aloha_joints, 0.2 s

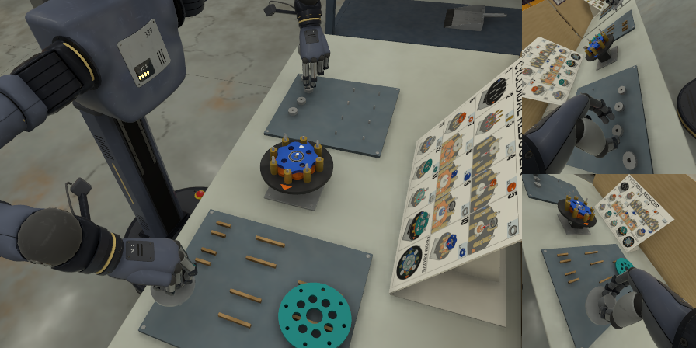R joints 120 85 -117 104 112 -60 -29, 475 -391 104, -3 2 -100, 73 68 -1, 18, tips 15 30 124, 24 62 125, 5 63 125, -10 41 58, -21 40 52. L joints 74 91 -81 127 100 -49 -24, 391 294 44, 0 0 -100, -58 82 0, 30, tips 15 -25 124, 24 -69 125, 6 -69 125, -10 -40 66, -21 -39 60. Torso joints 641. Base. Camera 830 -570 707, -41 55 -73, 85 51 -9
[1.286, 1.590, -1.411, 2.224, 1.750, -0.863, -0.424, 0.31, 0.015, -0.025, 0.124, 0.024, -0.069, 0.125, 0.006, -0.069, 0.125, -0.010, -0.040, 0.066, -0.021, -0.039, 0.060, 2.093, 1.485, -2.047, 1.807, 1.947, -1.048, -0.503, 0.18, 0.015, 0.030, 0.124, 0.024, 0.062, 0.125, 0.005, 0.063, 0.125, -0.010, 0.041, 0.058, -0.021, 0.040, 0.052, 0.641, 0.000, 0.000, 0.000]

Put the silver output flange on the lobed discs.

[1.286, 1.591, -1.411, 2.223, 1.750, -0.862, -0.425, 0.31, 0.015, -0.024, 0.124, 0.024, -0.069, 0.126, 0.006, -0.069, 0.125, -0.010, -0.040, 0.066, -0.021, -0.039, 0.060, 2.091, 1.374, -2.001, 1.780, 2.052, -1.116, -0.472, 0.03, 0.017, 0.050, 0.118, 0.022, 0.053, 0.122, 0.005, 0.054, 0.122, -0.010, 0.041, 0.057, -0.021, 0.041, 0.052, 0.641, 0.000, 0.000, 0.000]
